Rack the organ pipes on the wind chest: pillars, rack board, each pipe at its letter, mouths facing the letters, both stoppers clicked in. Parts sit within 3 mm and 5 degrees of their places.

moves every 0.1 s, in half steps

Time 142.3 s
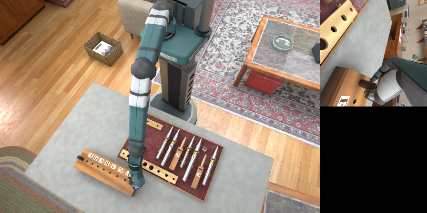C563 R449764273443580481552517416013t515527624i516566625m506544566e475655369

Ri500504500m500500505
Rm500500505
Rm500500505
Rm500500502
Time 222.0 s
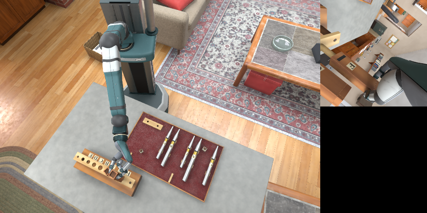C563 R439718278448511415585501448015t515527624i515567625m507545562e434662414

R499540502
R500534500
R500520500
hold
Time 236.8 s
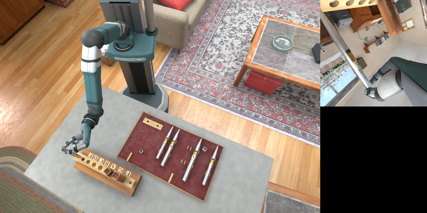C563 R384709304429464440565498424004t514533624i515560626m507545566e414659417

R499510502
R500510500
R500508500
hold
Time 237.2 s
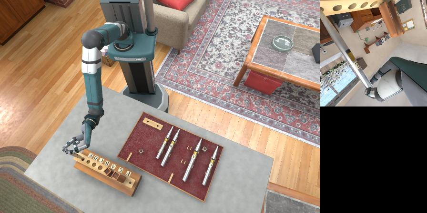C563 R384711304429463440565499424004t514533624i515560626m507545566e414660416

hold
hold
R500516500499500502500
R500534500
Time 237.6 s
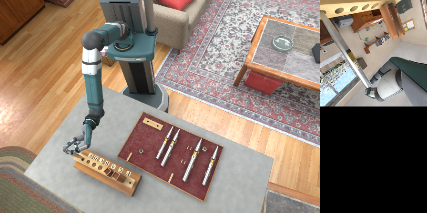C563 R384713304429463440565499424004t514533624i515560626m507545566e414661415

R500544500497500501500
R500542500
R500540500
R500534500
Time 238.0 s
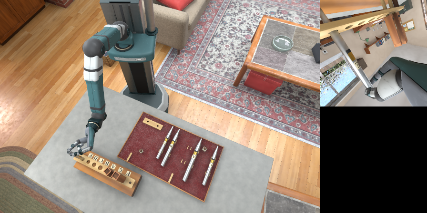C563 R384722304429462441565498424004t514533624i515560626m507545566e413667411

R500520500
R499506502
hold
hold
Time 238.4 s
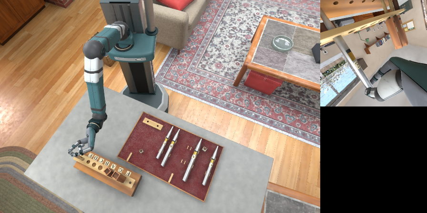C563 R384724304429462441565498424004t514533624i515560626m507545566e413669410

R501506498
R501510498
R500512500
R500512500
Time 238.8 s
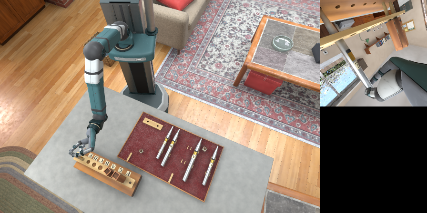C563 R384726304429462441565498424004t514533624i515560626m507545566e413670410

R500512500
R500512500
hold
hold
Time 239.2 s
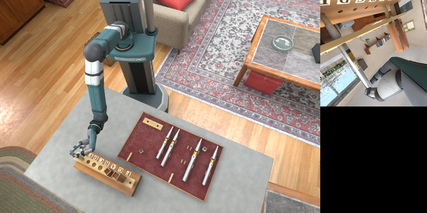C563 R384728304429462441565498424005t514533625i516561626m507545566e413672409

R500500500
hold
Rt500504499i501496499
Rt500501500i500499500
Rt500499500i500501500
Rt500497500i499503500
Rt500495500i499505500
hold
Rt501498500m500500502
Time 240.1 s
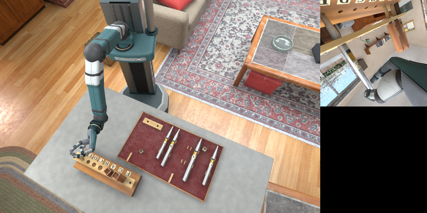C563 R384728304429462441565498424011t514529625i515565626m507545566e413672409

Rt501500500i500501499m499501503
Ri500500499m499501503
Ri500499499m500500502
Rm500500502
Rm500500502
Rm500500502
Rm500500502
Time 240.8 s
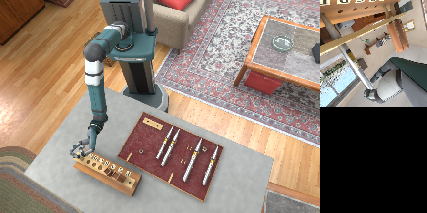C563 R384728304429462441565498424012t515529625i515565625m506545571e413672409

hold
R499500502501500498500m500499501
R499498502505498491500m500499501
R500496500509496482500
R499494502516494470500m500499501
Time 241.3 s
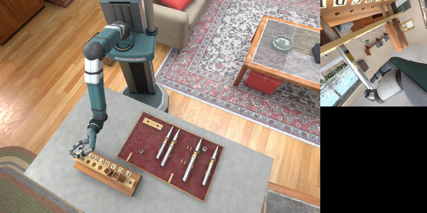C563 R384728304428469438566497425011t515529625i515565625m506544573e413670410

R499492502522494459500
R497490501524494454500m500500501
R498490499526498450500
R499490497526500448500
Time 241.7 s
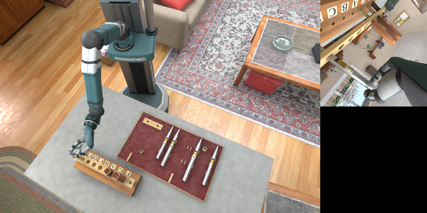C563 R383728304426503433566487426011t515529625i515565625m507544574e414658417

R499490497526502448500
R497490497526506448500
R497490497526510448500
R498490495526512448500
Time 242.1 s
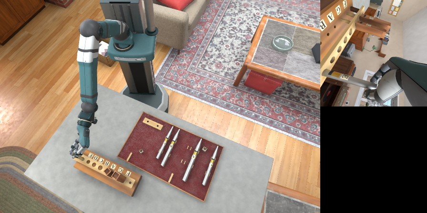C563 R383727304432543440556478420011t515529625i515565625m507544574e414650423

R498490495527514450500
R498492495527518450500
R496492494527520452500
R496494494526524454500
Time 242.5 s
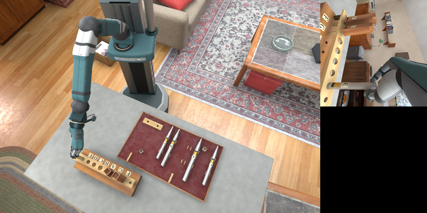C563 R383727303448575460537477410011t515529625i515565625m507544574e414649425

R494494493526526454500
R494496493525528456500
R494496493526530459500
R495498496524530464500
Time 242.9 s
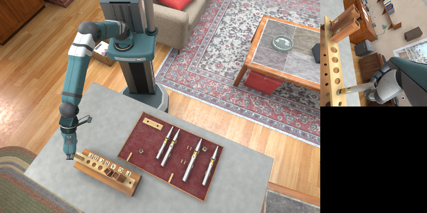C563 R382727303470594485511487401011t515529625i515565625m507544574e412654421

R495498496520528469500
R497498497515522478500
R497498497512516485500
hold
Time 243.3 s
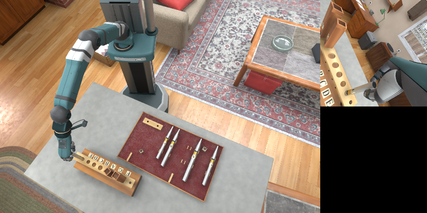C563 R382726303486599500493499400011t515529625i515565625m507544574e410660416

hold
R500500500500500500500
hold
hold
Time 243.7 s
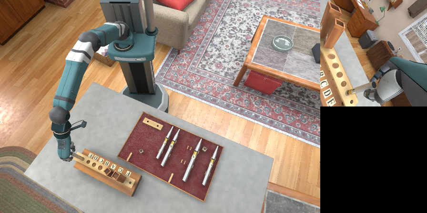C563 R382726302487599501492500400011t515529625i515565625m507544574e409661416

Rt500506500i500496500
hold
Rt500506500i500496500
Rt500501500i500499500
Rt501504499i501496499m500500499
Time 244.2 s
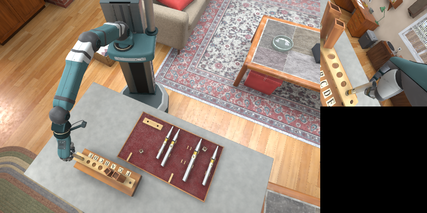C563 R382726302487599501492500400005t515533625i515562626m507544574e409661416

Rt501508497i501492497m500500497
hold
Rt500508498i501492498m500500497
Rm500500497
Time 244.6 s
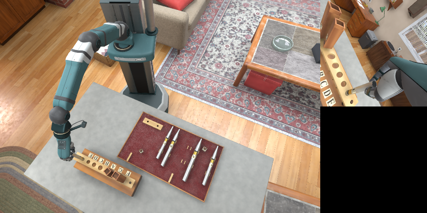C563 R382727302487599501492500400004t515534624i515561625m507544571e410661416

Rm500500497
Rm500500497
hold
R500500500500496504500m500500497
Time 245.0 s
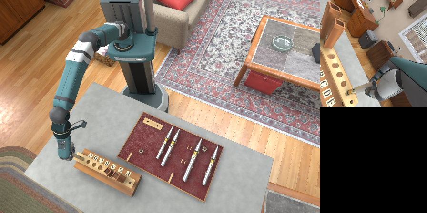C563 R382726302487599501492500400004t515534625i515561625m507544568e409661416

R502500501501488509500
R504500501499482513500m500500497
R504500501500478517500
R504500501499474521500m500500497
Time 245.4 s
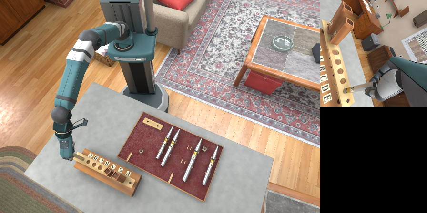C563 R382726303476597498507500400004t515534625i515561625m507544565e410660417

R504502501498472523500
R506500502496472522500
R506502502495474524500
R503502503493474525500
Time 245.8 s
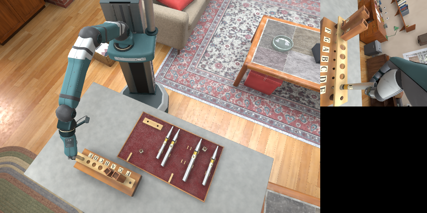C563 R383727303461591489526500404004t515534625i515561625m507544563e412657419

R503502503493474525500
R503502503490476526500
R502502505490478526500
R504504506488478525500
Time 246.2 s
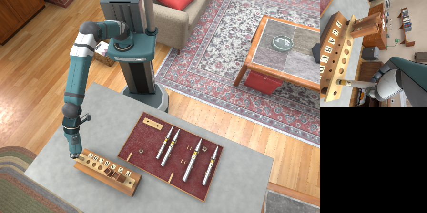C563 R383727303448582476541500409004t515534625i515561625m507544563e413652422

R505504504486480527500
R503504503486482525500
R501502503488486521500
R501502503492490516500
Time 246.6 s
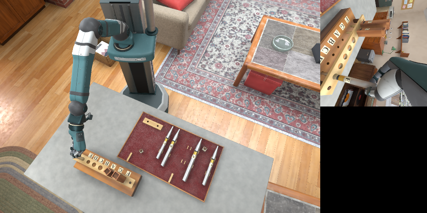C563 R383727303438568461553500415004t515534625i515561625m507544563e414650424

R501502503493494512500
hold
hold
R498500499500500500500
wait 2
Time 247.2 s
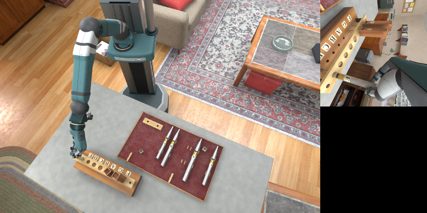C563 R383727303436564458555500417004t515534625i515561625m507544563e415649424

R500498500504502495500
R500498500506506489500
R498498499510510485500
R497496497512512481500
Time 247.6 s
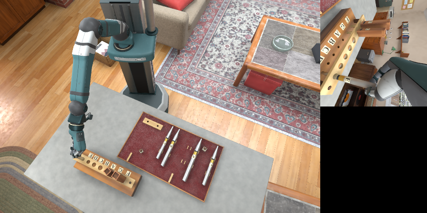C563 R383727303439569462553500415004t515534625i515561625m507544563e414650424

R498496495512514479500
R497496497510514480500
R498498499508512484500
R498498499506508489500
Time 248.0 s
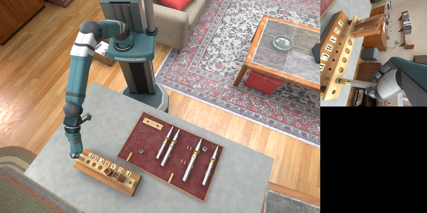C563 R383727303446580473544500410004t515534625i515561625m507544563e413652422

R499498497502504494500
hold
Rt502508498m500501500
hold
